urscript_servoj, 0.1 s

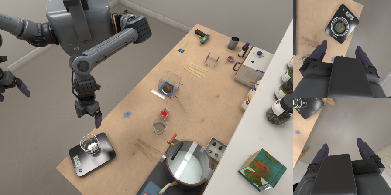R joints -18 144 36 105 -80 50 135, 430 -317 377, 0 0 -100, 0 -100 0, 94. L joints 120 6 -106 77 -70 25 121, 564 -36 274, 19 -18 -97, -69 -72 0, 94. Torso joints 480. Base. Camera 998 121 1032, -54 14 -83, 24 97 1
servoj([-0.3096, 2.5062, 0.6238, 1.8288, -1.3909, 0.8668, 2.3648]) # right
rq_move(0) # right
servoj([2.0929, 0.1066, -1.8535, 1.3461, -1.2186, 0.4297, 2.1202]) # left
rq_move(1) # left
set_torso([0.480])
set_base([0.000, 0.000, 0.0000])

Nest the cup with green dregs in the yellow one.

halt
